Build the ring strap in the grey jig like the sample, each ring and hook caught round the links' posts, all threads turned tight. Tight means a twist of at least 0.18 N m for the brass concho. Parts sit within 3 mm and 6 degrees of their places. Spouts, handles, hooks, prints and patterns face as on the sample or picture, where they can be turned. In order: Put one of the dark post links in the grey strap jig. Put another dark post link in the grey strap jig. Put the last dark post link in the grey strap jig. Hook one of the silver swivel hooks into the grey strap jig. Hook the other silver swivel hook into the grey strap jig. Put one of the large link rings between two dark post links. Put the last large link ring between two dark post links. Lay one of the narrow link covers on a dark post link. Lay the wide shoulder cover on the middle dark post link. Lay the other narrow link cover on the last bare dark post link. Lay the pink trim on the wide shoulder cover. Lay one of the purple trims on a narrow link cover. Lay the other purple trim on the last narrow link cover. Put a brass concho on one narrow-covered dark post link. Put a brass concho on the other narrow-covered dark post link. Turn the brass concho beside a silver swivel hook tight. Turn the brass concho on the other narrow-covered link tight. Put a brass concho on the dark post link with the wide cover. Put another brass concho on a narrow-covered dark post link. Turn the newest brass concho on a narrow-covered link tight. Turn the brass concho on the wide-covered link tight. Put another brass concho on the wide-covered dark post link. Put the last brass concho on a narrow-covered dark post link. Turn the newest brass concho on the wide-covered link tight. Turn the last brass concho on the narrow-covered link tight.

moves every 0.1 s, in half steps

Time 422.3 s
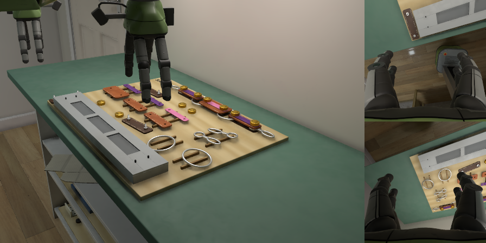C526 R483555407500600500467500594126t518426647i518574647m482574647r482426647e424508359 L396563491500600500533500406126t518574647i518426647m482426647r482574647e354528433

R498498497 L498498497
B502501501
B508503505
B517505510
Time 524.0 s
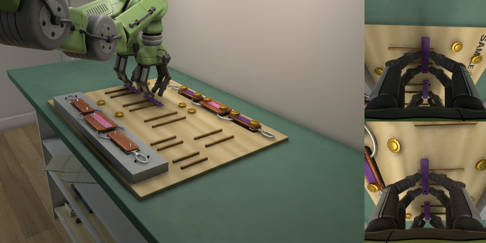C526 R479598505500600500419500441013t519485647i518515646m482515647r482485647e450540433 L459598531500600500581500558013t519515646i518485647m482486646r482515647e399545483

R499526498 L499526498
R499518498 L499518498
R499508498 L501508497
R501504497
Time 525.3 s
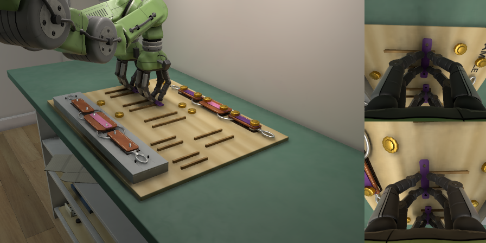C526 R479601505500600500419500442008t519486647i518510647m482511648r482489648e450541433 L459601531500600500581500558003t519510647i518490648m482488647r482510648e399547483

Rt500504499i500496498m500495498r500505498 Lt500498499i500506497m500506498r500494497
Rt500507497i500492495m500491495r500510495 Lt500495497i500511495m500512496r500489495
Rt500507497i500491495m500489494r500512494 Lt500494497i500512495r500488495
Lt500494497m500512495
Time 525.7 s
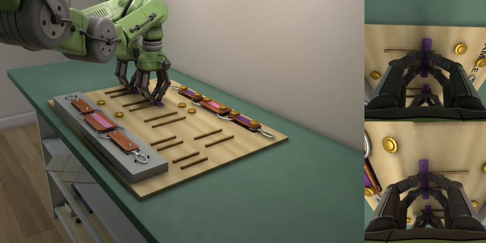C526 R479601505500600500419500442004t519490646i518510646m482510647r482488647e450541433 L459601531500600500581500558003t519510647i518490647m482488647r482510647e399547483

hold
hold
R498496497 L499494498
R498486497 L499486498
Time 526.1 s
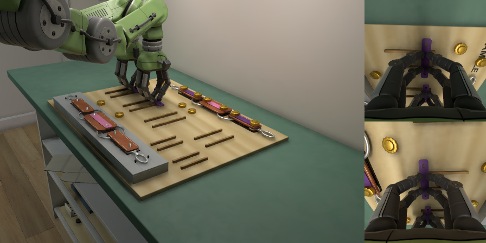C526 R479601505500600500419500442004t519490646i518510646m482510647r482488647e450541433 L459601531500600500581500558003t519509646i518490647m482489647r482511648e399547483

R498466494 L498466497
R497448485 L495450489
R494448460 L485448471
R488458433 L474458452
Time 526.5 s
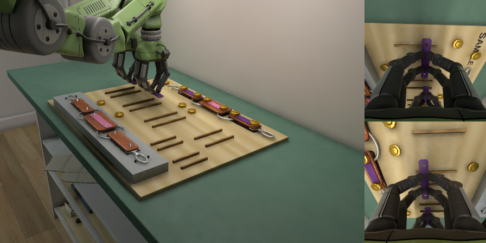C526 R478593502500600500419500442004t519490646i518510646m482510647r482488647e449541430 L458593529500600500581500558003t519509646i518490647m482489647r482511648e398545481

R483476408 L466476436
R481490394 L462490427
R482500389 L458498425
R482500389 L460500423
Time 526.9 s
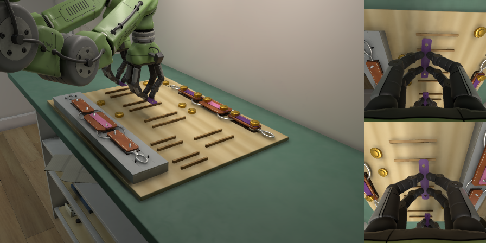C526 R474590479500600501419501442004t519490646i518510646m482510647r482488647e444546413 L449590513501600501581499558003t519509646i518490647m482489647r482511648e388546472

R480500390 L458500425
R480502390e480508450 L458500425e443498459
R480502390 L458502425
R481502387 L458502425
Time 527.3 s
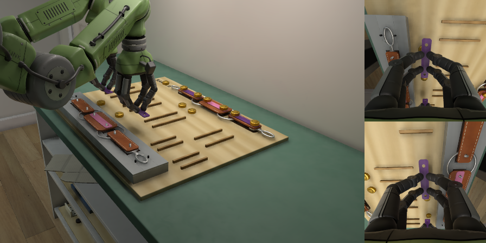C526 R471590457500600501419501442004t519490646i518510646m482510647r482488647e437551395 L440590498500600501581499558003t519509646i518490647m482489647r482511648e376546463

R480502385 L458500425
R480502390 L459500426
R480504397 L462502431
R484504409497498499500 L466504441498502501500
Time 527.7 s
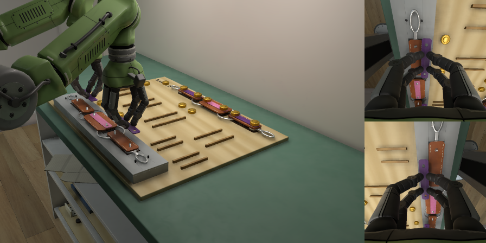C526 R467590437500600501419501442004t519490646i518510646m482510647r482488647e427551376 L433590485500600501581499558003t519509646i518490647m482489647r482511648e364547457

R489504437 L476504458
R493504466 L487502477
R498504487 L494502492
hold
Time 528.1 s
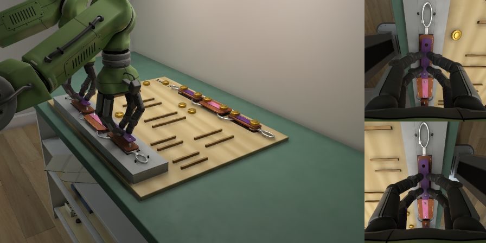C526 R466590429500600500419501441004t519490646i518510646m482510647r482488647e421550370 L430591479500600500582500558003t519509646i518490647m482489647r482511648e359547456

L500500500
hold
R499498498
hold
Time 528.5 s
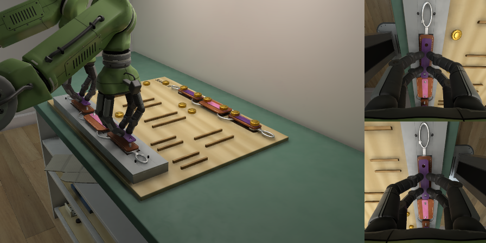C526 R466591428500600500419500441004t519490646i518510646m482510647r482488647e421550370 L430591479500600500582500558003t519509646i518490647m482489647r482511648e359547456

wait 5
R500500500 L500500500
hold
hold
R500500500 L500500500
hold
R500502500
R499508498500504500500 L498508501500496500500
R499514498500506500500 L498514501500494500500
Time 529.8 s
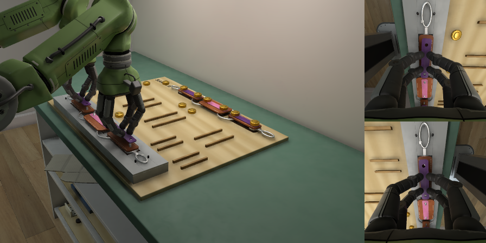C526 R466591428500600500419500442004t519490646i518510646m482510647r482488647e421551370 L430591479500600500581500558003t519509646i518490647m482489647r482511648e359547456

R497512499 L497512499
R497508499 L497508499502498499500
R499508498 L500508500
R499510498 L500510500
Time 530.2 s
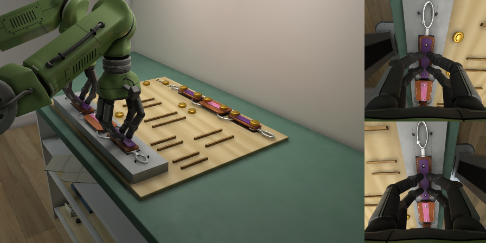C526 R466594428500600500418500443004t519490646i518510646m482510647r482488647e421552369 L430594479500600501580499560003t519509646i518490647m482489647r482511648e358549456

R500508500 L499508498
R500506500 L499506498
R500504500 L500504500
hold
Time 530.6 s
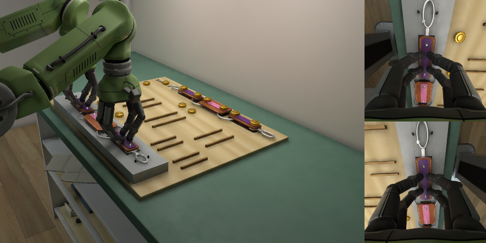C526 R466595428500600500418500443004t519490645i518510646m482510647r482488647e421553369 L430595479500600501580499560003t519509646i518490647m482489647r482511648e358550456

hold
hold
hold
Rt500503499i500492497m500491496r500511496 Lt500495498i500510496m500510496r500489495
Rt500500499i500498499m500497498r500505498 Lt500499499i500504497m500504498r500495497
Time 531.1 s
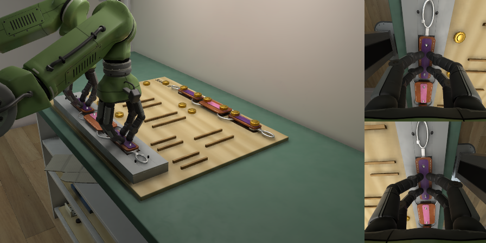C526 R466595428500600500418500443004t519490645i518510646m482510647r482488647e421553369 L430595479500600501580499560003t519509646i518490647m482489647r482511648e358550456

Rt500496501i500504500m500503500r500499499 Lt500504500i500497499m500498499r500502498
Rt500495501i500506500m500506500r500496499 Lt500505501i500495500m500496500r500504500
Ri500507500m500506500 Lt500505501i500494501r500504500
Ri500504500m500504500 Li500496500
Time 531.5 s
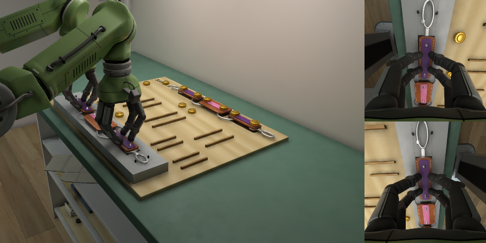C526 R466595428500600500418500443011t519486646i518513646m482513646r482487646e421553369 L430595479500600501580499560009t519513647i518487646m482487646r482513647e358550456

R499498498 Lt500502500i500498500
L499498498
R500498500
hold
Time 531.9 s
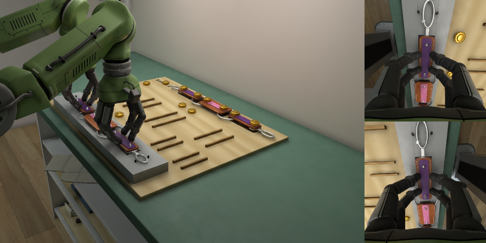C526 R466595428500600500418500443015t519485646i518516646m482516646r482484646e421553369 L430595479500600501580499560014t519515647i518485646m482485647r482515647e358550456

Lt500499500
hold
hold
R499494498 L500494500
R499482498e500482500 L500482500e502482499
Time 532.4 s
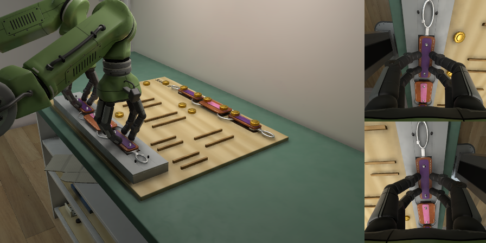C526 R466594428500600500418500443015t519485646i518516646m482516646r482484646e421552369 L430594479500600501580499560013t519515647i518485646m482485647r482515647e358549456

R500464500e500466500 L498466501e500466500
R498452501e501454502 L497452499e500454500
R498446501e501452502 L499446498e503452501
R499448498e500452500 L499448498e503450501
